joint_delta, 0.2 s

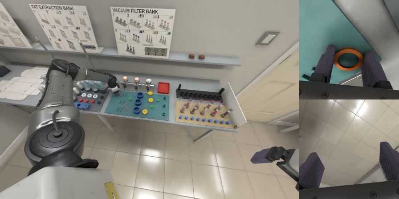R joints 105 37 -86 110 106 -98 74, 464 -138 1199, 0 0 -100, 0 -100 0, 94. L joints 61 87 -110 72 107 -44 -25, 281 721 798, 0 0 -100, 5 100 0, 46. Torso joints 375. Head 55 54. Camera 201 60 1515, 33 48 -81, 82 -57 0

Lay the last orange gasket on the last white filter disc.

L502503502503496497502498
